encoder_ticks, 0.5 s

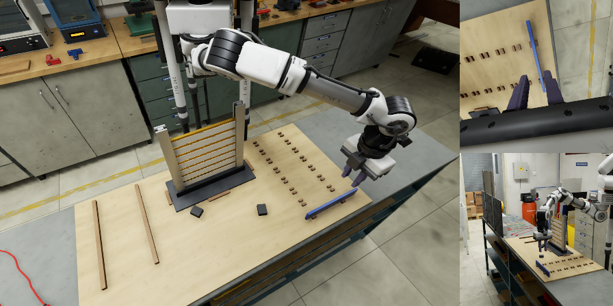R joints -16 121 -119 75 129 -75 -42, 635 458 164, -1 0 -100, 87 50 -1, 26. Torso joints 671. Base. Camera 1018 149 695, -66 -5 -75, -6 100 -2
1862,3425,697,2904,3516,1199,1570,26,671,0,0,2048

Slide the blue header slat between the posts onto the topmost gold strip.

1858,3317,671,2932,3416,1285,1616,26,671,0,0,2048
